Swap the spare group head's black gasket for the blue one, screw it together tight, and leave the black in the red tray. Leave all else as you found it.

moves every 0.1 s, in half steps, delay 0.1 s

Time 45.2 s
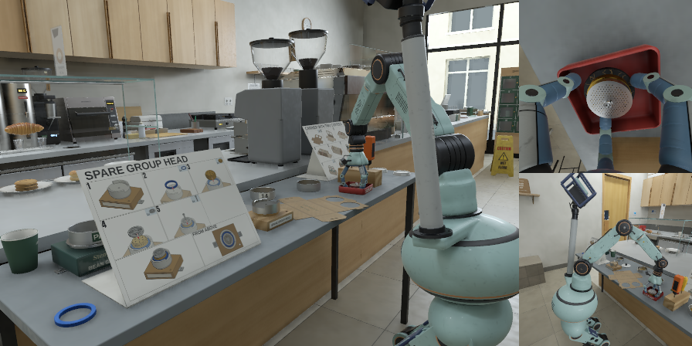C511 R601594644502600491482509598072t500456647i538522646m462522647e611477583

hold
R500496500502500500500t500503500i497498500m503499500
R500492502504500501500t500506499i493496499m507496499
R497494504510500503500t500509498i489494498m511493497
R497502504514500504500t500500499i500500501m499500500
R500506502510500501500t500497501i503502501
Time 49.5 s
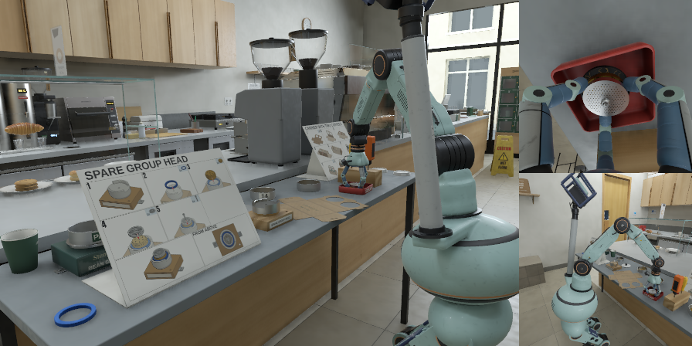C511 R601593645500600502482498598052t500466646i530517646m470517646e612474580

hold
R500490500
R500484500
R500476500
R500466498
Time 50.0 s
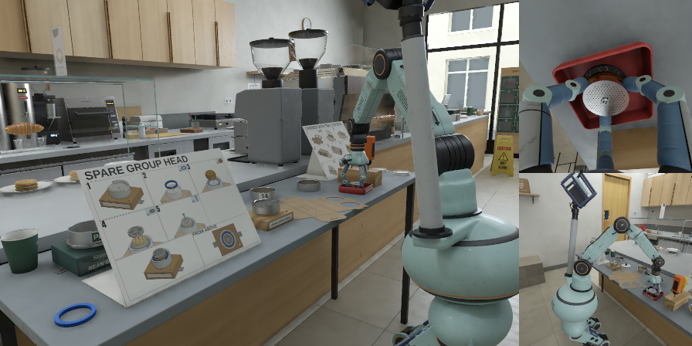C511 R601592646500600502482498598052t500466646i530517646m470517646e612474579

R500456498
R500446500
R500448500
R500458500
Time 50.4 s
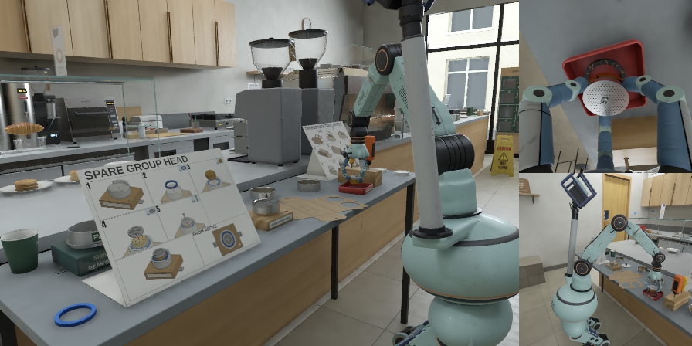C511 R601583645500600502482498598052t500466646i530517646m470517646e613470575

R500474500
hold
hold
hold
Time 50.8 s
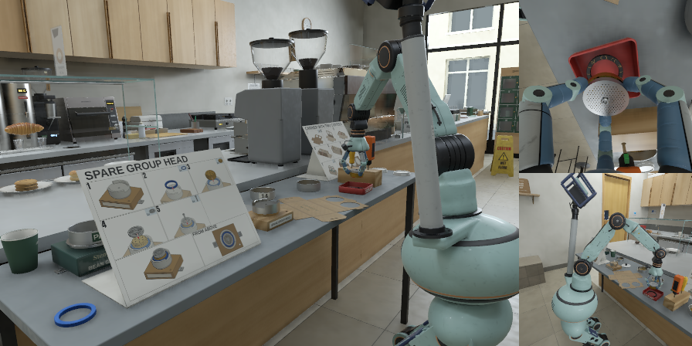C511 R601578645500600502482498598052t500466646i530517646m470517646e613468573

hold
B500501500
B499503500
B498506500
B498507500
hold
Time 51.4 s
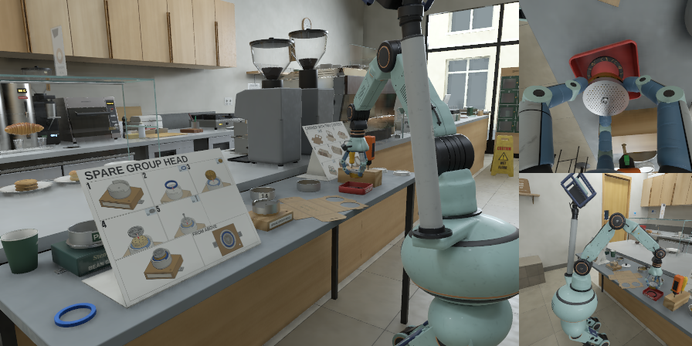C511 R600578644500600502482498598052t500466646i530517646m470517646e612468571

B500502500
hold
hold
hold
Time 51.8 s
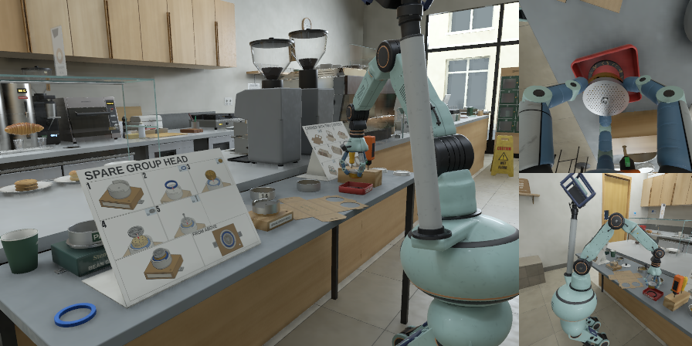C511 R599578643500600502482498598052t500466646i530517646m470517646e612468570

B499501500
B499502500
B500503500
B500503500
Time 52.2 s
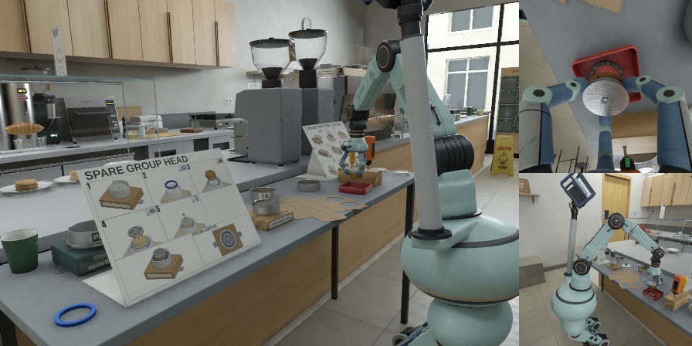C511 R599578643500600502482498598052t500466646i530517646m470517646e611468570

B499503500
B499503500
B499503500
B499503500
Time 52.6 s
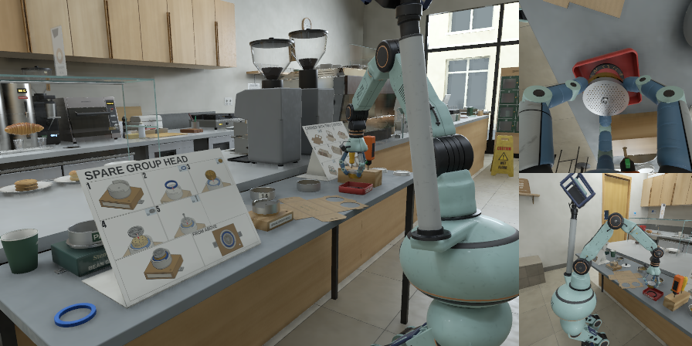C511 R598578642500600502482498598052t500466646i530517646m470517646e611468569

B499503500
B499504500
Ri484489494 B499505500
B499505500
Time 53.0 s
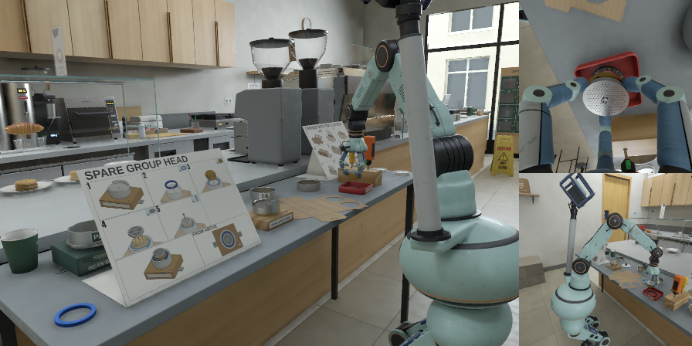C511 R598578640500600502482498598052t500466646i530517646m470517646e610468568

B499504500
B499504500
B499505500
B499505500
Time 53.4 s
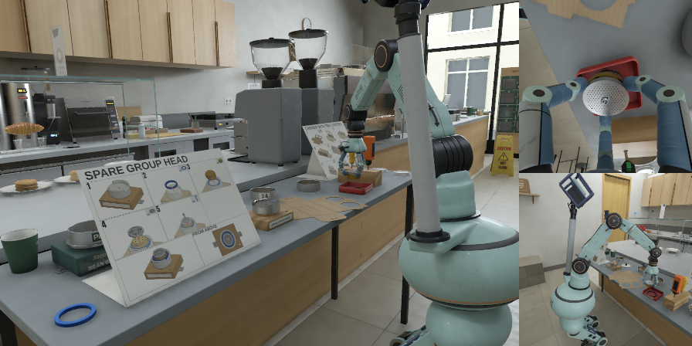C511 R596578639500600502482498598052t500466646i530517646m470517646e609468566

B499505500
B499505500
B498506500
B498506500
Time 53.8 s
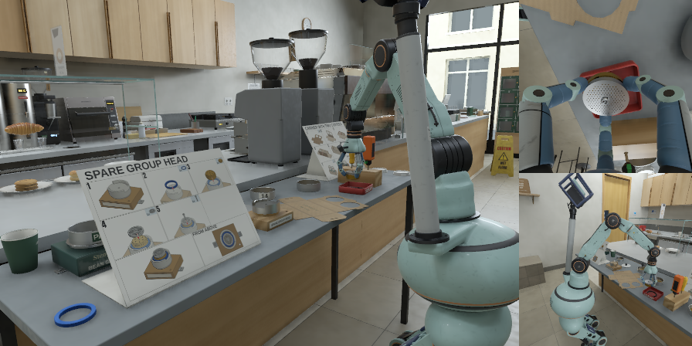C511 R595578637500600502482498598052t500466646i530517646m470517646e607468564

Rt500515495i483490494m516489494 B499505500
B499505500
R500498502 B499505500
B499505501
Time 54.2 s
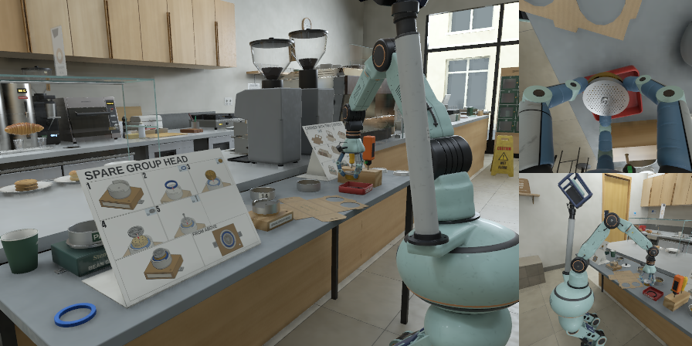C511 R594578635500600502482498598052t500466646i530517646m470517646e606468562

B499505501
B498505500
B498505499
B499504500
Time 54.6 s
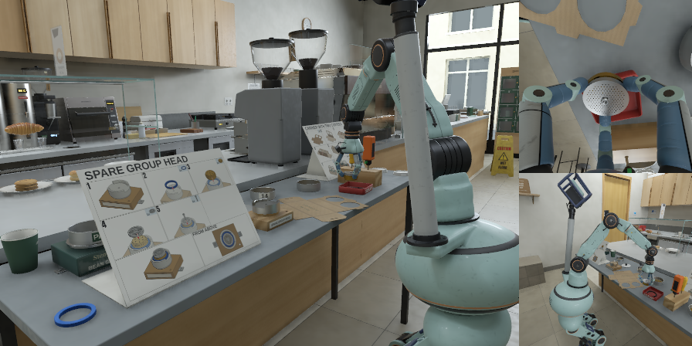C511 R592578633500600502482498598052t500466646i530517646m470517646e604468560

B499504500
B499504500
B499504500
B499504500
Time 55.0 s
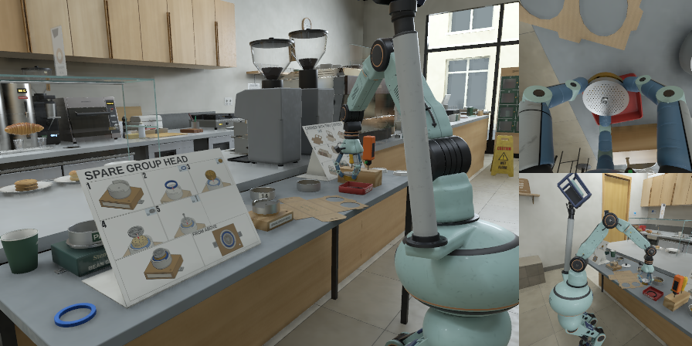C511 R591578632500600502482498598052t500466646i530517646m470517646e603468559

B499504500
B500503500
B500503500
hold
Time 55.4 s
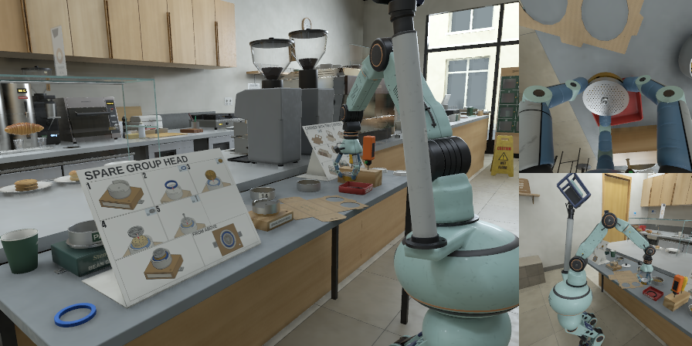C511 R590578630500600502482498598052t500466646i530517646m470517646e602468557

B499502500
B499502500
hold
B500501500
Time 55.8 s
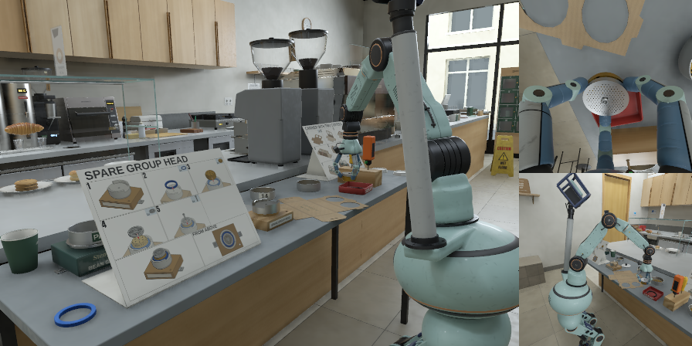C511 R590578629500600502482498598052t500466646i530517646m470517646e602468557

hold
hold
B500501500
B499503500
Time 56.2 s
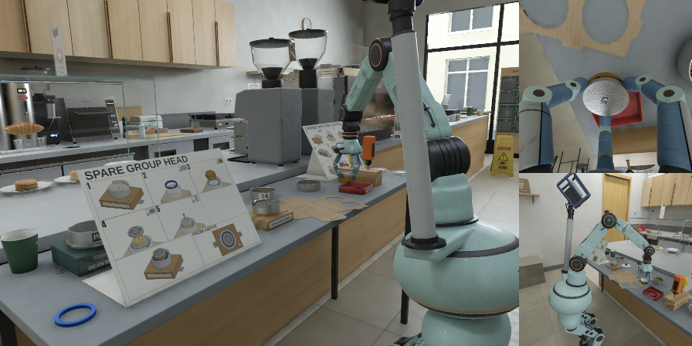C511 R589578629500600502482498598052t500466646i530517646m470517646e602468556

B498505500
B498506500
hold
hold
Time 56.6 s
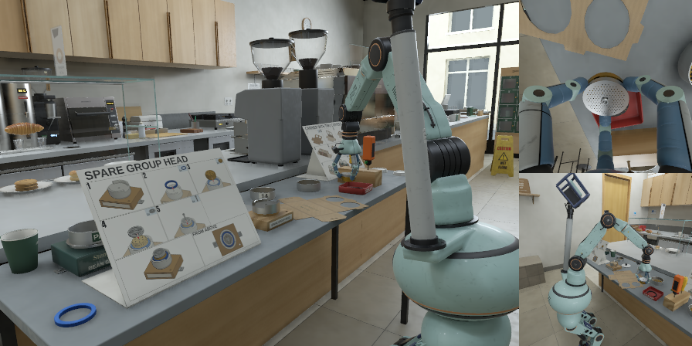C511 R588578627500600502482498598052t500466646i530517646m470517646e601468555

B500500500
B500501500
hold
B500502500
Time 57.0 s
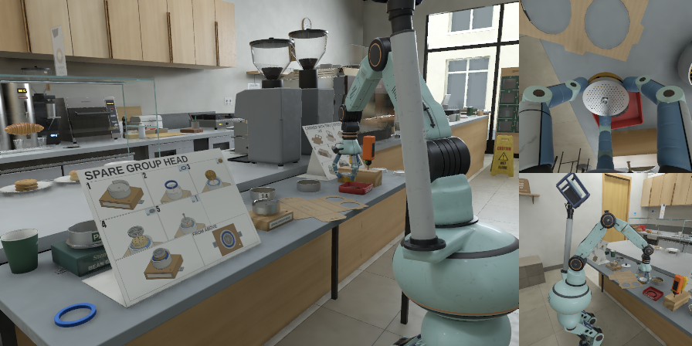C511 R588578627500600502482498598052t500466646i530517646m470517646e600468554

hold
B499502500
B499503500
B499503500
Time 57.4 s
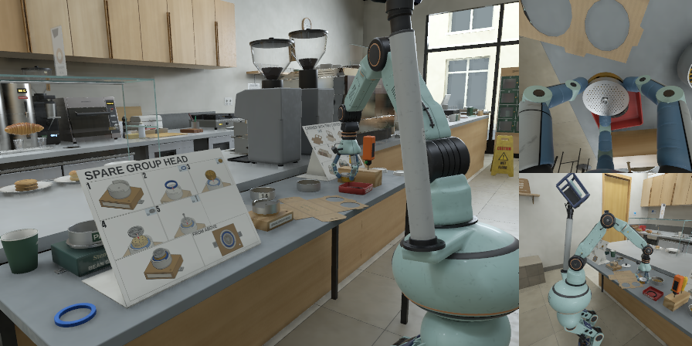C511 R587578627500600502482498598052t500466646i530517646m470517646e600468554

B499503500
B499503500
Ri484489495 B500504500
B500504500
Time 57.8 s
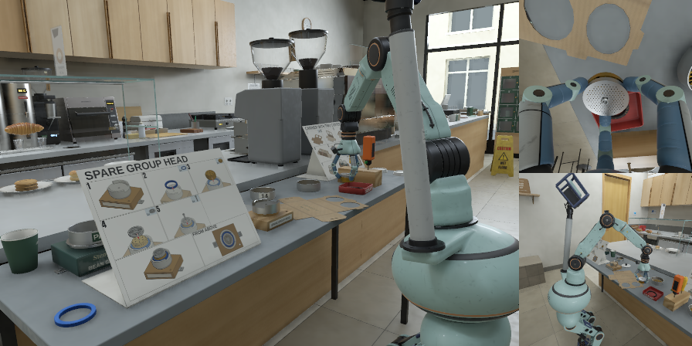C511 R587578625500600502482498598052t500466646i530517646m470517646e599468553

B499504500
B498504501
B499505501
B499505500
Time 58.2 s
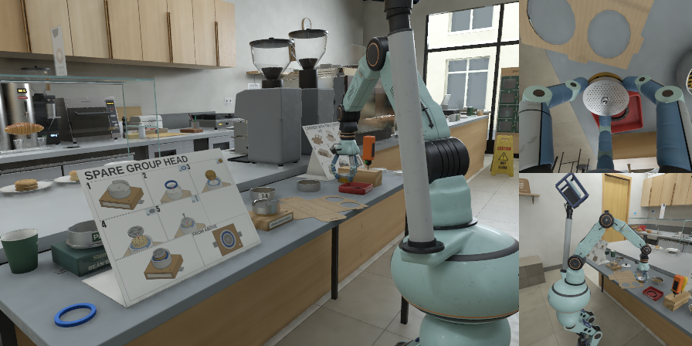C511 R585578624500600502482498598052t500466646i530517647m470517646e598468551

B499505499
B499505500
B499505500
B498505500
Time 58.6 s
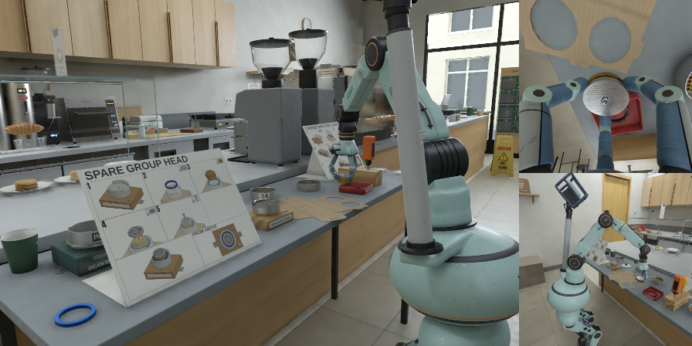C511 R584578622500600502482498598052t500466646i530517647m470517646e596468549

B498505500
B499505500
B499505500
B499505500
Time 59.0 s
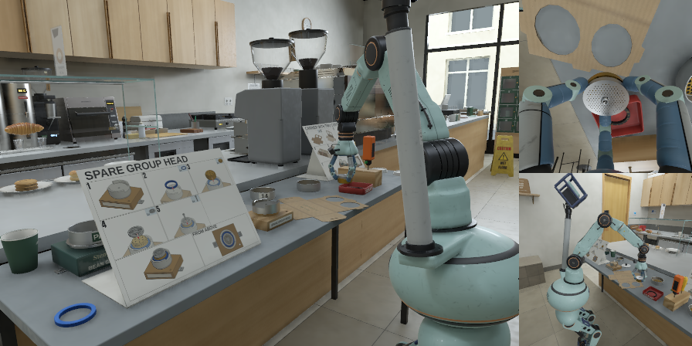C511 R583578620500600502482498598052t500466646i530517647m470517646e595468547

B499505500
B499505500
B498505500
B498505500
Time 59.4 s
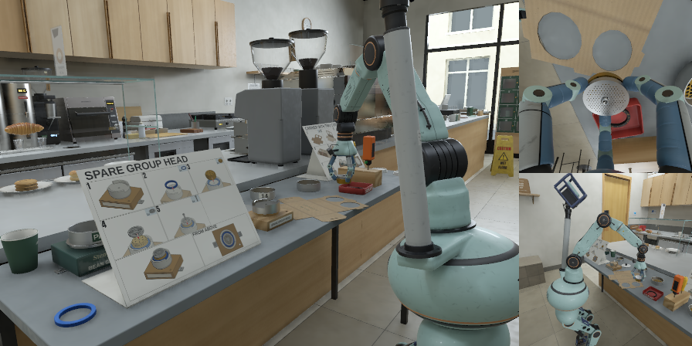C511 R581578618500600502482498598052t500466646i530517647m470517646e594468546

B499505500
B499505500
B499505500
B499504500
